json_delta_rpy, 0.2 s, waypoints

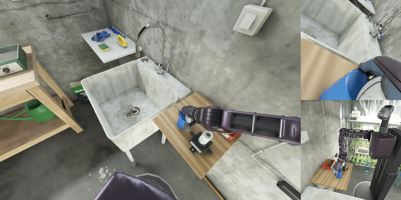R 437 70 52, 0 0 -100, 65 76 0, 48, tips 13 10 105, 18 71 106, 3 71 105, -11 66 102, -24 66 92. Base. Camera 114 43 548, 52 37 -77, 58 -82 0

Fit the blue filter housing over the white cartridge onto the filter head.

{"arm": {"position": {"x": 0.4, "y": -0.1, "z": 12.6}, "grip": 0.41, "thumb": {"thumb_x": 1.8, "thumb_y": 24.3, "thumb_z": -5.0}, "index": {"index_x": -0.7, "index_y": -16.3, "index_z": -1.9}, "middle": {"middle_x": 0.3, "middle_y": -10.2, "middle_z": -1.9}, "ring": {"ring_x": 0.0, "ring_y": -0.8, "ring_z": -0.1}, "little": {"little_x": 0.0, "little_y": -0.2, "little_z": 0.0}}}
